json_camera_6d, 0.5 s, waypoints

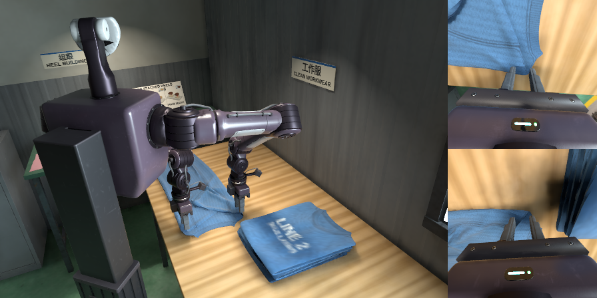R 65 241 1306, 6 90 44, 39 38 -84, 30. L -151 293 1227, 6 90 44, 38 39 -84, 29. Base. Camera 842, -6 -90 -44
{"right": {"position": [0.065, 0.241, 1.306], "rotation": [0.919, -0.222, 0.326, 0.389, 0.383, -0.838], "gripper": 0.030}, "left": {"position": [-0.151, 0.293, 1.227], "rotation": [0.921, -0.218, 0.322, 0.384, 0.386, -0.839], "gripper": 0.029}, "base": [0.000, 0.000, 0.000]}

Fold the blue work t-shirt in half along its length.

{"right": {"position": [0.063, 0.240, 1.306], "rotation": [0.919, -0.222, 0.325, 0.389, 0.383, -0.838], "gripper": 0.030}, "left": {"position": [-0.154, 0.292, 1.228], "rotation": [0.921, -0.219, 0.322, 0.385, 0.386, -0.838], "gripper": 0.029}, "base": [0.000, 0.000, 0.000]}
